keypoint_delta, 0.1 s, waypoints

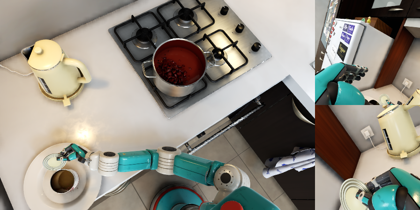R -256 800 117, -91 17 -37, -33 22 92, 0, tips 11 28 81, 12 35 83, 2 32 82, -8 29 80, -17 30 72. L -18 565 -118, -37 21 90, 93 11 35, 63, tips 10 8 81, 14 -69 82, 3 -70 83, -8 -70 80, -19 -69 68. Camera 953, 6 93 35, 100 -7 0

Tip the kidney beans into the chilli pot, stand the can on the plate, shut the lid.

R505499486499505503496497512t500514493i502488495m500498499r500499499l499500500 L500500500
